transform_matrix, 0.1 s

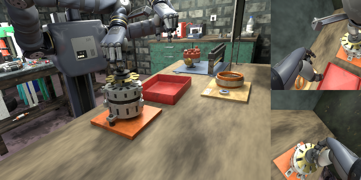R 512 -38 206, 0 0 -100, 58 -82 0, 13, tips 15 33 124, 23 60 125, 6 61 126, -10 40 64, -21 39 58. L 512 179 274, 0 0 -100, -97 25 0, 45, tips 15 -6 125, 15 -87 125, 6 -44 74, -10 -40 66, -21 -39 60. Camera 1002 -344 345, -75 55 -37, 62 78 -9
right matrix: 0.818 0.575 0.005 0.512 0.575 -0.818 0.000 -0.038 0.004 0.003 -1.000 0.206; gripper: 0.013; thumb: 0.015 0.033 0.124; index: 0.023 0.060 0.125; middle: 0.006 0.061 0.126; ring: -0.010 0.040 0.064; little: -0.021 0.039 0.058
left matrix: -0.251 -0.968 -0.004 0.512 -0.968 0.251 -0.002 0.179 0.003 0.004 -1.000 0.274; gripper: 0.045; thumb: 0.015 -0.006 0.125; index: 0.015 -0.087 0.125; middle: 0.006 -0.044 0.074; ring: -0.010 -0.040 0.066; little: -0.021 -0.039 0.060

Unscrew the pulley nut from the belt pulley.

right matrix: 0.724 0.690 0.004 0.513 0.690 -0.724 0.000 -0.038 0.003 0.003 -1.000 0.206; gripper: 0.000; thumb: 0.016 0.045 0.121; index: 0.023 0.056 0.123; middle: 0.006 0.053 0.123; ring: -0.010 0.040 0.061; little: -0.020 0.039 0.055
left matrix: -0.251 -0.968 -0.004 0.511 -0.968 0.251 -0.002 0.179 0.002 0.003 -1.000 0.274; index: 0.015 -0.088 0.125; ring: -0.010 -0.041 0.066
